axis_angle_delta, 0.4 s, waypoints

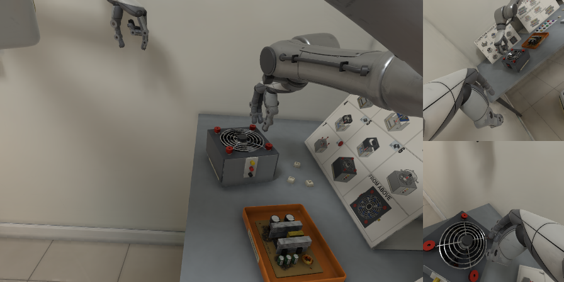R 584 -162 136, 3 4 -100, 54 84 5, 25, tips 15 30 134, 25 71 136, 7 71 135, -11 43 72. L 497 255 272, 0 0 -100, -56 83 0, 31, tips 13 -18 134, 16 -84 136, 7 -47 80, -11 -43 71. Base. Camera -1 -447 438, 69 52 -50, 63 -77 7

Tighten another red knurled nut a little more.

right position: 1.6 2.3 0.2; rotation: 0.01 0.00 1.00 26.2; gripper: 2.5; thumb: 0.0 0.0 0.0; index: 0.0 0.1 0.0; middle: 0.0 0.0 0.0; ring: 0.0 0.0 0.0
left position: 0.0 0.0 0.0; gripper: 3.1; thumb: 0.0 0.0 0.0; index: 0.0 0.0 0.0; middle: 0.0 0.0 0.0; ring: 0.0 0.0 0.0
base: 0.0 0.0 0.0
